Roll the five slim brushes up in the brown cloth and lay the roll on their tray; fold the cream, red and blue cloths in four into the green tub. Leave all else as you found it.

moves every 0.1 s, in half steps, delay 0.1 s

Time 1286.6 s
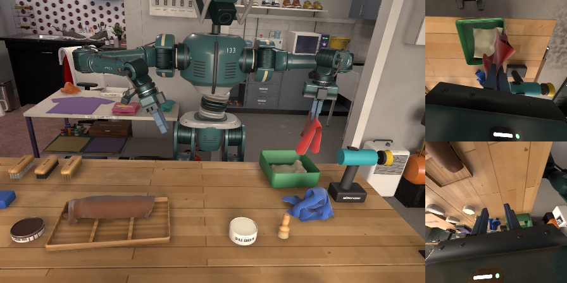C526 R463602477541590488497515599035e381556530 L596592499499600500599501489003e636549561

R481516506495502519500 L542512512501484497500
R485514505496502517500 L540514511501486497500
R488510503499502512500 L540514511499486498500
R492504501499500507500 L542516512499486498500
R496502500499500503500 L542518510501488497500
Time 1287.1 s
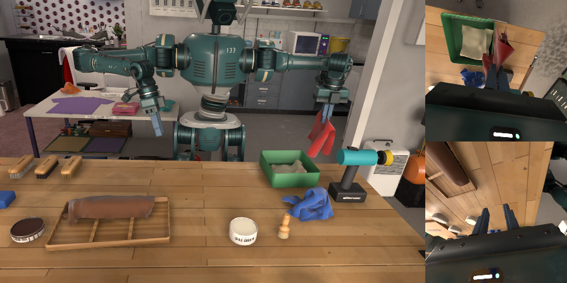C526 R459605478527595484497517598032e382555529 L608596503501600501600499504003e637553570

R500500500 L539518509501490497500
L534518507498492496500
L524520505498494496500
L515520504501496497500
L507518501501498497500
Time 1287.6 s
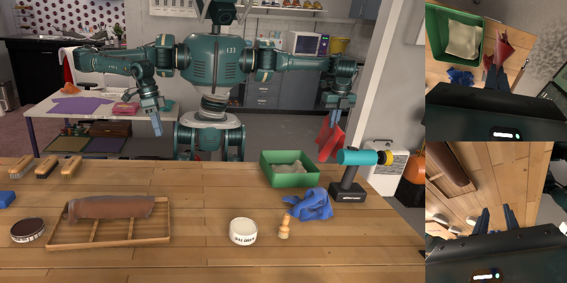C526 R459605478527595484497518598032e382555529 L617601505503600501599497512003e638555576

L500518500500500496500
L496518500500500496500
L496516500500500496500
L494516501500500496500
L491518500500500496500
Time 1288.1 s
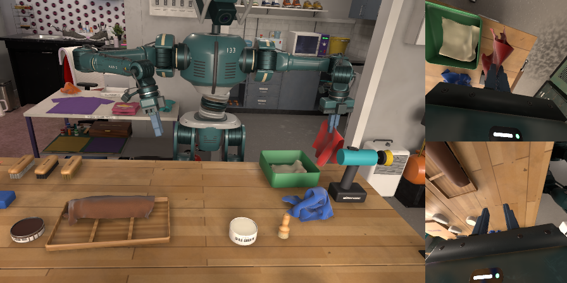C526 R459605478527595484497517598032e382555529 L617606505507600501599493512003e638555575

L489518500501500493500
L487518499501500493500
L479518498501500493500
L474518496501500493500
L468518497500500491500
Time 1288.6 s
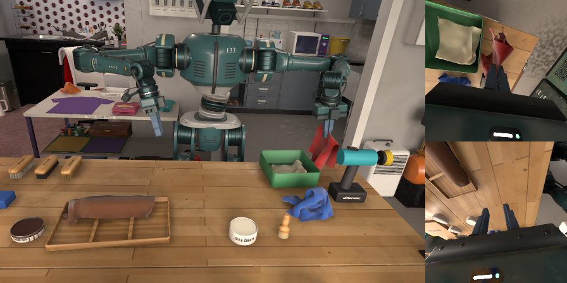C526 R459605478527595484497517598032e382555529 L613610505512599502598487512003e637555572

Re499500498 L466518497500500491500e496490467
Re499500498 L466518497500500491500e495488463
L465518496500500491500e491490460
Re499494498 L465518496502500490500
L468516497502500490500
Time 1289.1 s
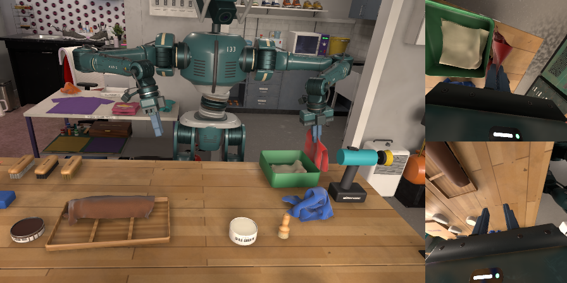C526 R459606478527595484497517598032e382555529 L603616504522598503597478512003e636553563

L471518498500500489500
L472518497500500489500
L474518496501500488500
L474518496501500488500e482496453
L475518498501500488500e479492452
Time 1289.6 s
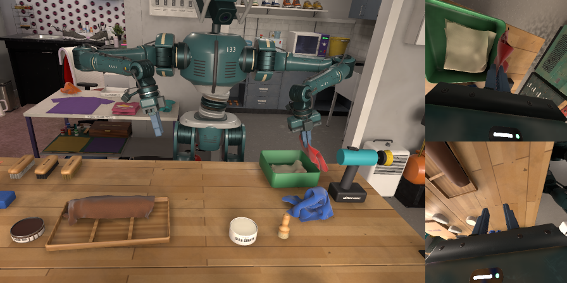C526 R459605478527595484497517598032e382554529 L595621503532595504594467512003e633552550

L474516496501500488500e476500451
L474516496501500488500e474500450
L477518497501500488500e473502453
L477518497501500488500e474506457
L475518498501500488500
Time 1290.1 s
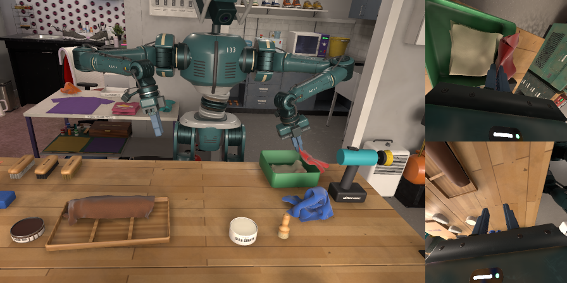C526 R459605478527595484497518598032e382555529 L589626502543590506589457511003e626552537

L475518498502500490500
L475520498502500490500
L474520496500500491500
L475520498500500491500
L477520497500500491500
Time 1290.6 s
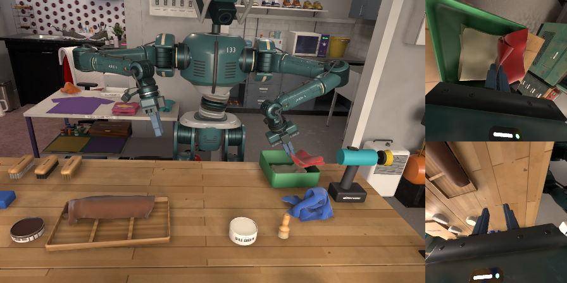C526 R459606478527595484497517598032e382555529 L582631501551585507585448511003e618555526

L479518498501500493500
L482514499502500495500
L485512500500502496500
hold
hold
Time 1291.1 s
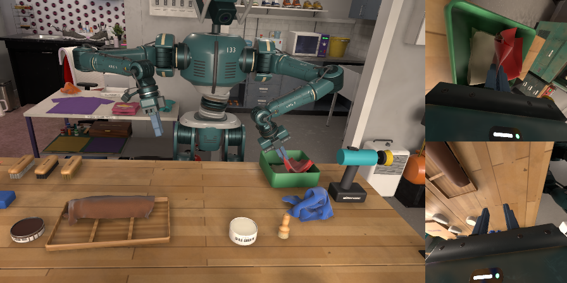C526 R459606478527595484497517598032e382555529 L577636500556582507582443510003e610558519

L500500500
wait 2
L496502500500502500500
L490504498500506500500
L490504498500508500500
L490504498500508500500
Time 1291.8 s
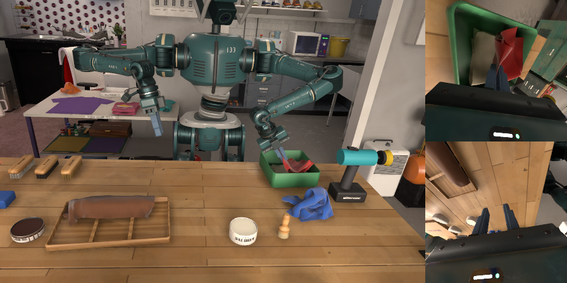C526 R459605478527595484497517598032e382555529 L576636500556582506582443508003e609559518

L490504498500508500500
L490504498500508500500
L488506499501508502500
L488506499501508502500
L490506498501508502500
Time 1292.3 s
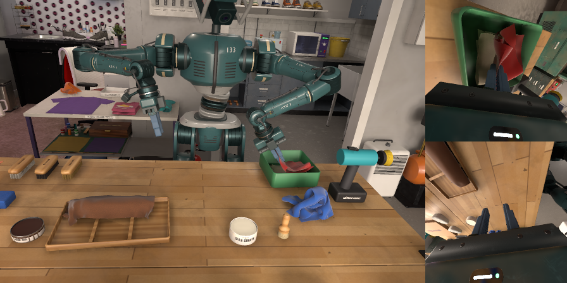C526 R459605478527595484497517598032e382555529 L573637500556583502583444502003e607560516

L493508499499508503500
L493508499499506503500
L491508500500506504500
L490510498500506504500e497500497
L493510499500506504500e499496498
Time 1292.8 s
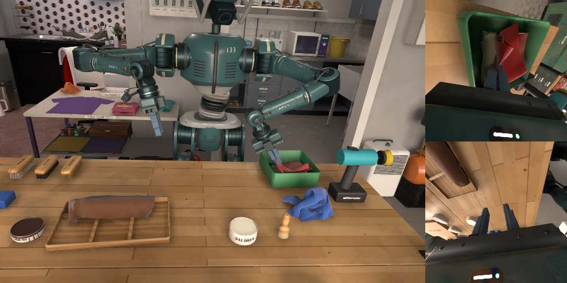C526 R459605478527595484497517598032e382555529 L570639499554584498584446496003e607561516

L493510499501506506500
L493510499501506506500
L496512500501504506500
L496512500501504506500
L495510498501504506500
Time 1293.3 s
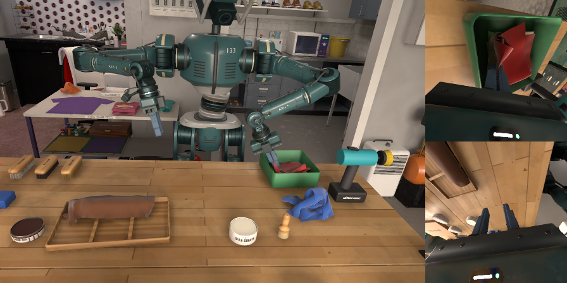C526 R459605478527595484497517598032e382555529 L568642499550587495586450492003e607561516

L496506500502504504500
L498504501501502502500
hold
L500500500
hold
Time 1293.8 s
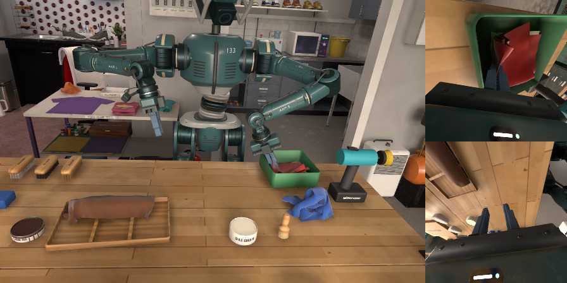C526 R459605478527595484497517598032e382555529 L568644499547588495588453489003e607562517

L504494500499500503500
L509484500498498505500
L513474501498496505500
L516468502497494508500
L518464501496494511500
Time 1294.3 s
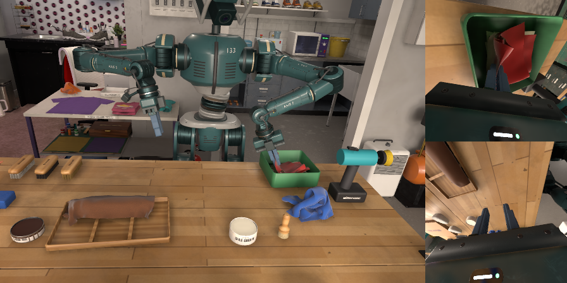C526 R459605478527595484497517598032e382555529 L570640499543590494590456492003e611560519

L519462503496496511500
R502500499 L519460503497498512500
R504498498501500497500 L518460501495500513500
R508494499502498495500 L519458498496502515500
R510490498501498493500 L519454498496504517500
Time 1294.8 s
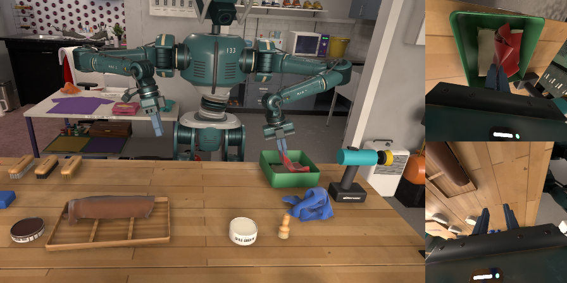C526 R459605478528595484497517598032e382555529 L574630500534594492594466496003e622554531

R514488496502498490500 L517454499495506518500e539480564
R517486495503498488500 L515454500495506518500
R519486494503498488503 L513454499496506517500
R519486494503498488500 L510456498497506514500
R520484496504498485500 L505456498497508512500
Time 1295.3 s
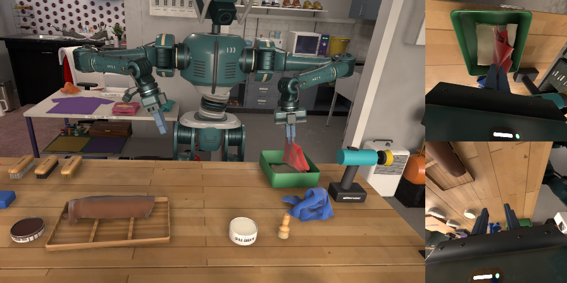C526 R464602477538592488496515599035e382555528 L579616499516598486598483491003e631550547

R520484496504498483500 L500458496499512512500
R522484495503498481500 L496458495500516511500
R524480494504498479500 L494458492502520510500
R526478495505498476503 L492460491503522507500
R526478495505496476500 L489460490503526507500
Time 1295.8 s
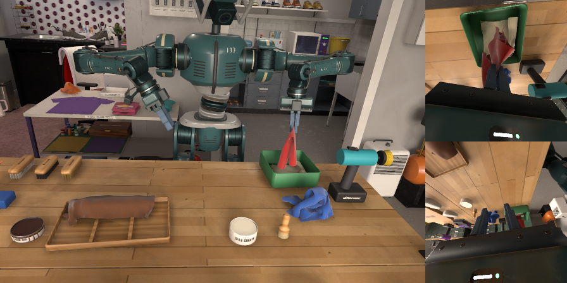C526 R470597475554584492497511599035e383557528 L579604498503599485597493477003e634549555

R526478495505496476500e503504497 L486462489503528507500
R526478495505498476500e503504497 L487466486503528507500
R526478495505498476500e503506497 L485470487502530505500
R527480497504498479500e503510497 L484474488502528504500
R524482496503500481503 L480476485501528502500
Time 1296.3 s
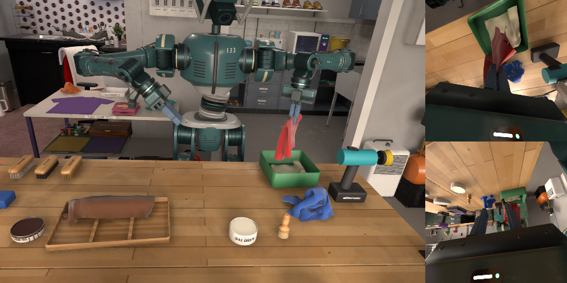C526 R477591474570572497496508600038e383559527 L575596495494599487589499454003e633547553

R525484498504500483500 L478480484501528502500e490482478
R525484498504500483500 L473484483500528500500
R527484497502498484500 L468486481498530501500
R527484497502498484500 L460486478499532503500
R527486497504500483500 L455486476499532503500
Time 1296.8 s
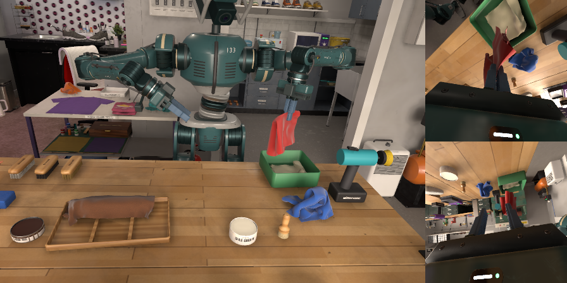C526 R484586473581558500496505600041e385562525 L567590490489599490571500429003e630543546

R527486497504500485500 L450486476499532503500
R526486500503500486500 L446486476499534503500
R526484500503500486500 L446488476498534501500
R528486499503500486500 L443490475499532503500
R527486497503500486503 L445490474497532503500e462486458
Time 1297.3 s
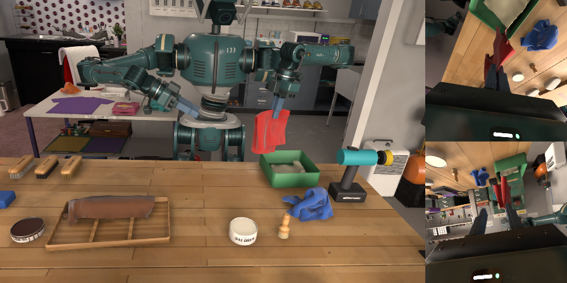C526 R492582473589546502497502600041e388565523 L553586483485599493545501411003e622540533

R523486498501500488500 L446490476497532503500
R522488499501500488500 L446490478499530503500
R522490499502500490500 L449492479499526503500
R521490497502500490500 L454492479499524503500
R519490498500498491500 L459492481499522503500
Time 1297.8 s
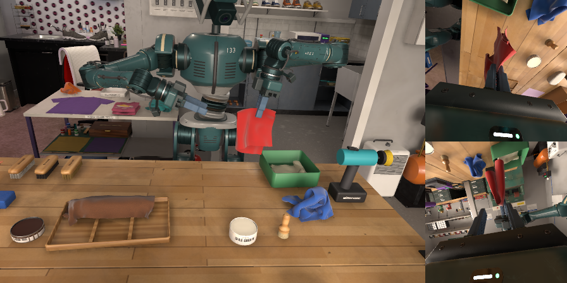C526 R498579472593536502497501600044e391568521 L538584477481598497518501402003e611537522

R515492500501498493500 L465494485499520503500
R513494499501500493500 L471496489499516503500
R508496499 L482496493499510503500
L492498497
hold
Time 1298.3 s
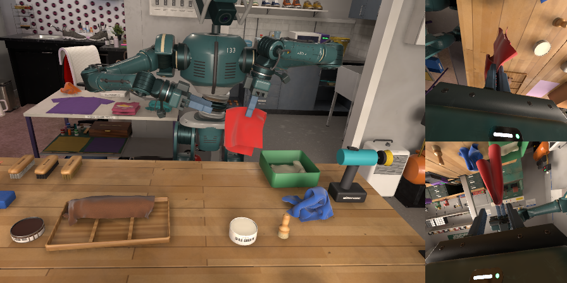C526 R502577472595531503496500600044e393571519 L531582473479598499504500400003e604538516

hold
R500500500
Re496492502
hold
hold
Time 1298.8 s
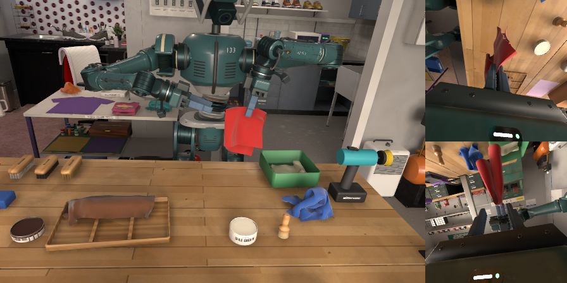C526 R502577472595531503497500600044e393570519 L530582473479598499504500400003e604538516

hold
hold
hold
hold
hold
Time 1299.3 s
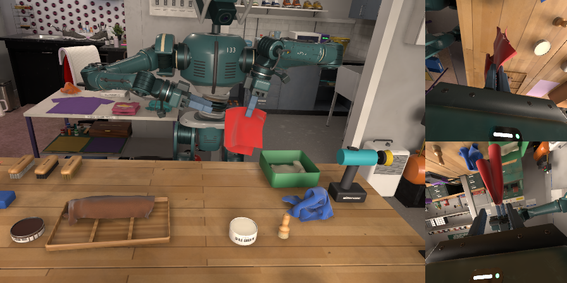C526 R502577472595531503497500600044e393570519 L530582473479598499504500400003e604538516

hold
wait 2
R506502504500500496496
R511506506500500491492
R515510509501500488500
R517510510501500487496
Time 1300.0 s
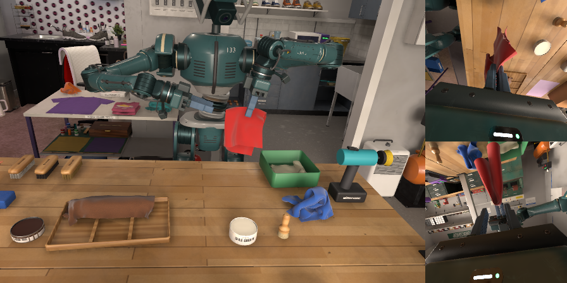C526 R503577473596528503497500600036e393571519 L530582473479598499504500400003e604538516

R518510512500500485500
R519510513499500483496
R521510513502500484500
R517510510503500486496
R514508507499500487500
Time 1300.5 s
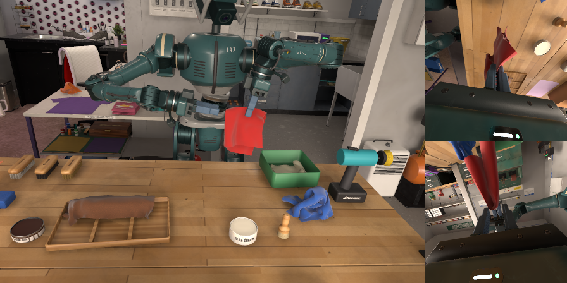C526 R508580476599514503497500600028e395580521 L530582473479598499504500400003e604538516

R511506506500500489500
R506504504
hold
hold
R503502501
R506502504
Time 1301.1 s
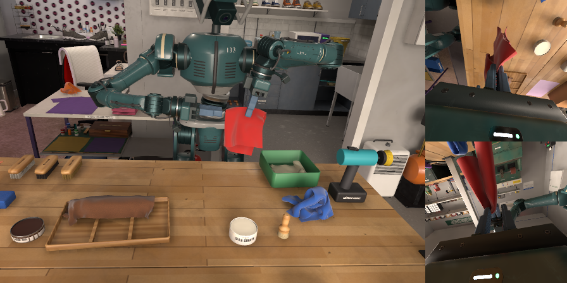C526 R510582477600507503497500600024e397585522 L530582473479598499504500400003e604538516

R509502505
R511502504
R512500501
R513500501
R515500500
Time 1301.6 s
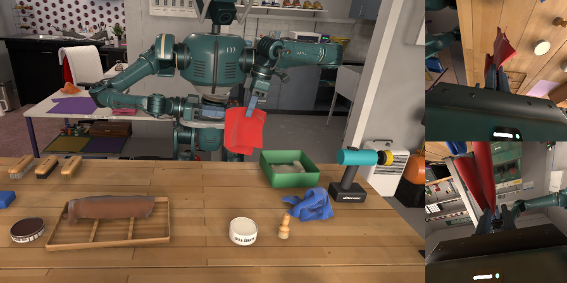C526 R513582478600507503497500600024e398586521 L530582473479598499504500400003e604538516

R515500500
R515500500e509494490
R515500500e509494490
R517500499e510498489
R517500499
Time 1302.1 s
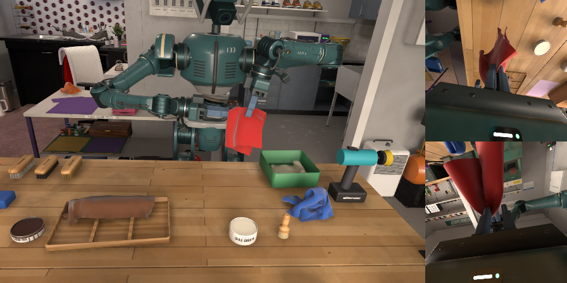C526 R517582478600507503497500600024e400585519 L530582473479598499504500400003e604537516

R515500500
R512500501
R509502500
R508500499
hold
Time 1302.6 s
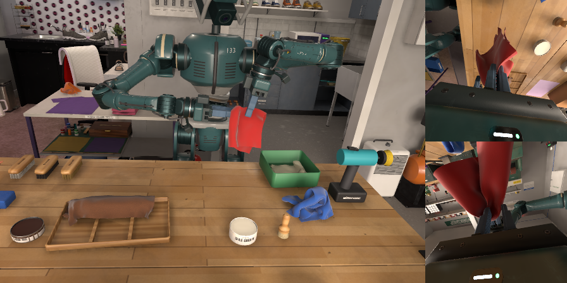C526 R521582478600507503497500600024e403586517 L530582473479598499504500400003e604538516

hold
hold
hold
hold
hold
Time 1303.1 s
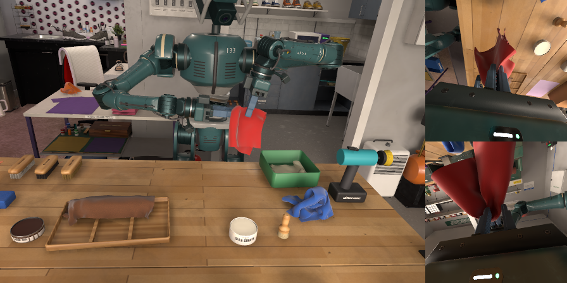C526 R521582478600507503497500600024e403586516 L530582473479598499504500400003e604538516

hold
hold
hold
hold
R499500498
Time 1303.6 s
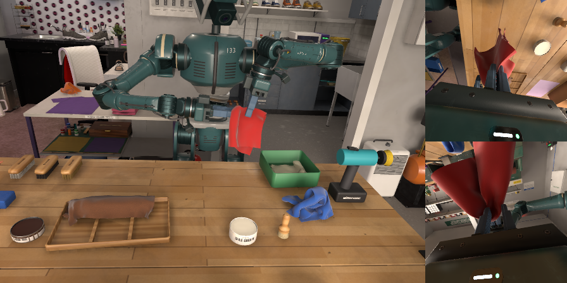C526 R521582478600507503497500600024e403586516 L531582473479598499504500400003e604538516

R497500497
R496500495
R495500493500500500503
R493500494
R493498494
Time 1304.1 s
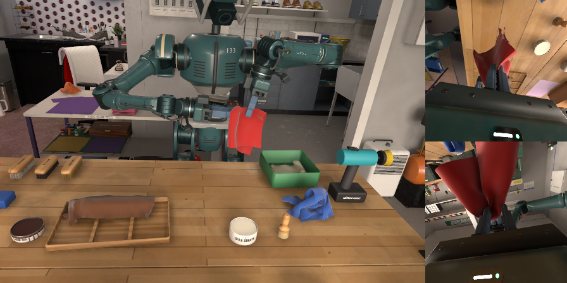C526 R520582477600507503497500600027e403586516 L530582473479598499504500400003e604538516

R491498495
R491500495
R492500497
R493500499
hold
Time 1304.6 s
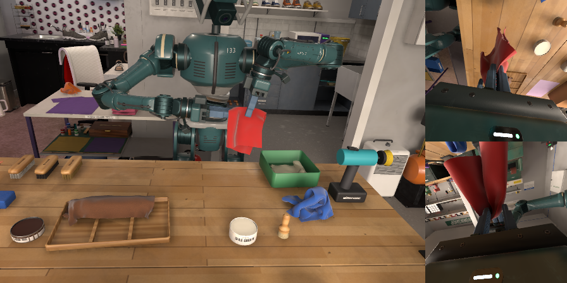C526 R518582476600507503497500600027e402586517 L530582473479598499504500400003e604538516

hold
R500498500
hold
hold
hold
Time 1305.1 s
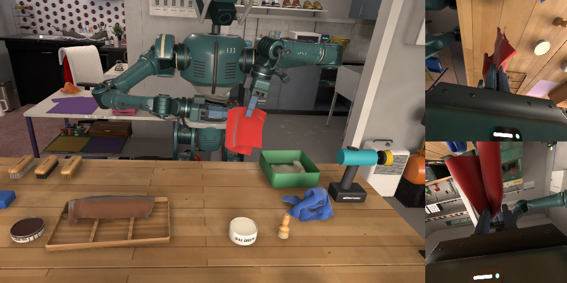C526 R518582476600507503497500600027e402586517 L530582473479598499504500400003e604538516

hold
hold
hold
hold
hold
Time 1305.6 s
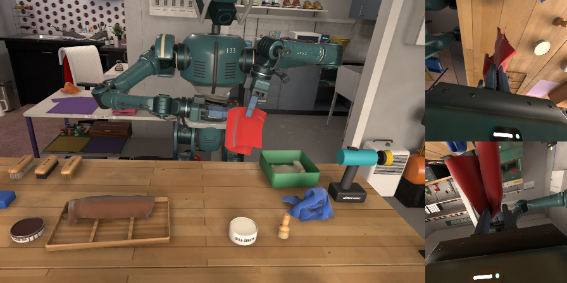C526 R518582476600507503497500600027e402586517 L530582473479598499504500400003e604538516

hold
hold
R503500501
R506502504
R508502503
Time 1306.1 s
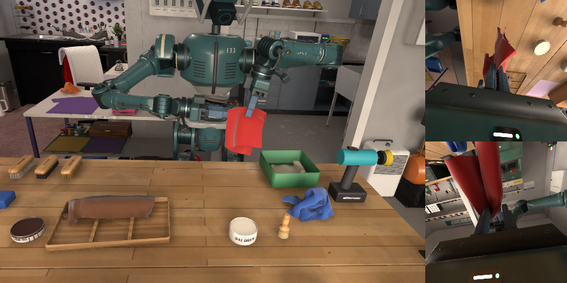C526 R518582476600507503497500600027e402586517 L530582473479598499504500400003e604538516

R508500503500500500494
R504500500
R501500497500500500490
R499500494
R501500493500500500496
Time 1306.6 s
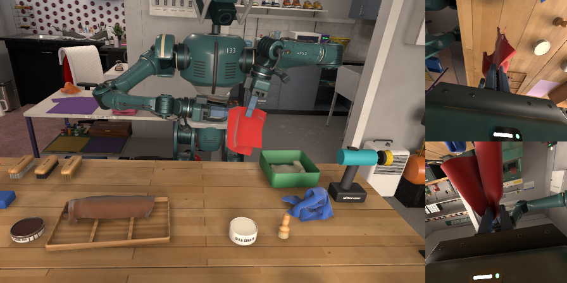C526 R519582476600507503497500600014e403586517 L530582473479598499504500400003e604538516

R501500493
R501500493500500500497
R499500494
R500500496500500500495
R500500496
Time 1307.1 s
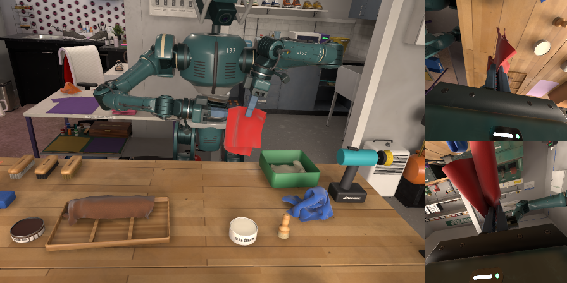C526 R519582474600507503497500600005e404586516 L530582473479598499504500400003e604538516

hold
R501498497
hold
R500500500
hold
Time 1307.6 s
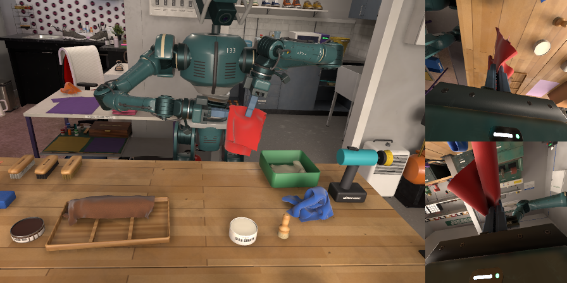C526 R520582474600507503497500600002e404586516 L530582473479598499504500400003e604538516

hold
hold
hold
hold
hold
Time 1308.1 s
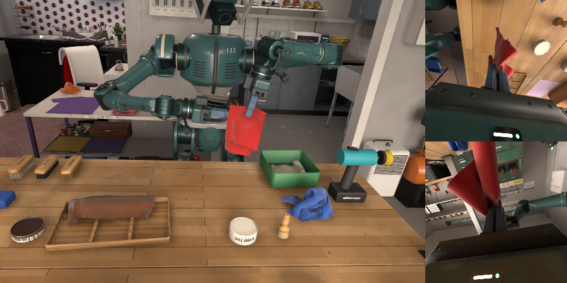C526 R519582474600507503497500600002e404586516 L530582473479598499504500400003e604538516

hold
hold
hold
hold
hold
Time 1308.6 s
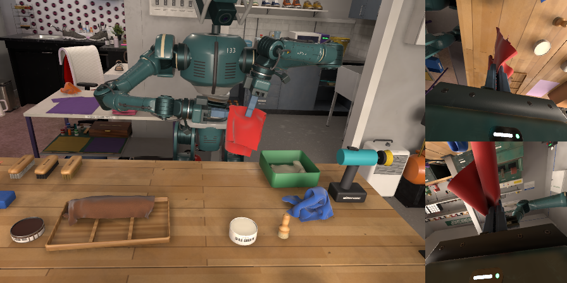C526 R519582474600507503497500600002e404586516 L530582473479598499504500400003e604538516

hold
hold
hold
hold
hold
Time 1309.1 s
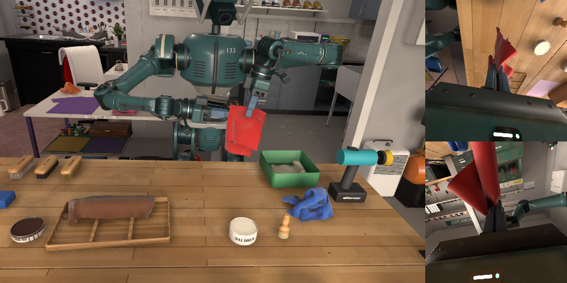C526 R519582474600507503497500600002e404586516 L530582473479598499504500400003e604538516

hold
R500496500500500509500 L498500501501502506500e506500504
R497494499498500516500 L497500499500502515500e518506512
R497490499499500522500e489436481 L497498499500500524500
R498490501501500528500 L496498500499498529500
